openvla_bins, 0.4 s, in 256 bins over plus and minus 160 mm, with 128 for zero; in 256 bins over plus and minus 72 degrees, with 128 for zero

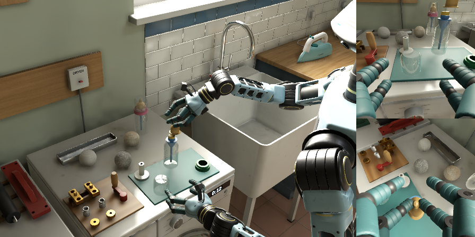R -20 5 1308, -78 58 25, -14 -54 83, 30, tips 19 -23 131, 19 23 131, -19 11 130, -19 -10 130. L 9 239 1196, -53 -29 79, 84 -28 46, 75, tips 19 46 131, 19 -46 131, -19 -46 131, -19 46 131. Base. Camera 1785, 3 -84 -55

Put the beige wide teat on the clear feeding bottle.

124 134 131 128 128 128 69 128 128 128 128 128 128 128 128 128 128 128 128 128 128 128 128 128 128 173 128 128 128 128 128 128 128 128 128 128 128 128 128 128 128
